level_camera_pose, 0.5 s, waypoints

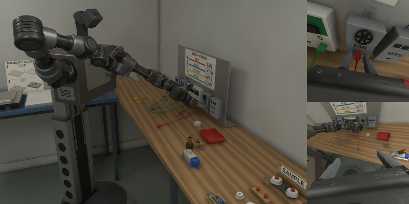R -133 359 1335, 53 61 59, 72 5 -69, 110. L 298 653 1674, 81 51 29, 33 0 -94, 34. Base. Camera 1568, -1 35 94, 100 2 0
R467590584553561559572505431110 L575663669581551529533500406034 B500500500

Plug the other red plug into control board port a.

L570656667585550518521500402042
